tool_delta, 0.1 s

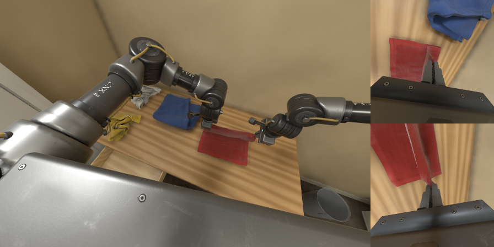R 374 565 307, 10 94 33, 28 -35 89, 4. L 120 564 385, 10 94 33, 28 -35 89, 3. Base. Head 12 56. Camera 1535, 0 83 56, 100 0 0

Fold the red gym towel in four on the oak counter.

R500471511503500500496 L500472512503500500503 B500500500 E500499
